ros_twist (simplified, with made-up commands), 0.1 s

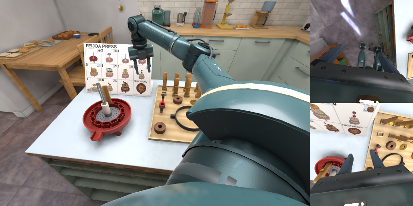R 529 -499 193, -4 -5 -100, -58 -81 6, 50. L 413 225 342, 0 0 -100, 0 -100 0, 110. Base. Head -50 41. Camera 84 -64 512, 49 -58 -66, -76 -65 0

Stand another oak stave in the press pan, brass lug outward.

right_twist: {linear: {x: -0.046, y: -0.164, z: -0.016}, angular: {x: -0.04, y: 0.00, z: 1.33}}
right_gripper: {position: 0.050}
left_twist: {linear: {x: 0.000, y: 0.000, z: 0.000}, angular: {x: 0.00, y: 0.00, z: 0.00}}
left_gripper: {position: 0.110}
cmd_vel: {linear: {x: 0.000, y: 0.000}, angular: {z: 0.00}}
head: {pan: 0.00, tilt: 0.00}
